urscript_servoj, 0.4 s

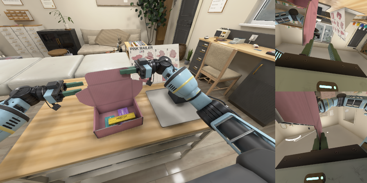R joints 90 25 -39 77 -49 66 -63, 593 -44 256, -8 100 1, -100 -8 1, 2. L joints 90 41 -52 69 -30 66 -83, 626 170 179, 8 -100 -1, 100 8 1, 50. Torso joints 367. Base. Head -14 41. Camera 210 -21 457, 74 -18 -65, -24 -97 0
servoj([1.5652, 0.4413, -0.6853, 1.3439, -0.8548, 1.1540, -1.0966]) # right
rq_move(250) # right
servoj([1.5668, 0.7177, -0.9162, 1.2114, -0.5300, 1.1548, -1.4535]) # left
rq_move(139) # left
set_torso([0.367])
set_base([0.000, 0.000, 0.0000])
set_head([-0.2445, 0.7078])

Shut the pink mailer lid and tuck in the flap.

servoj([1.5647, 0.4414, -0.6861, 1.3459, -0.8560, 1.1526, -1.0950]) # right
rq_move(254) # right
servoj([1.5350, 0.7575, -0.9068, 1.2991, -0.5264, 1.1135, -1.4397]) # left
rq_move(132) # left
set_base([0.000, 0.000, -0.0004])
set_head([-0.2423, 0.7071])
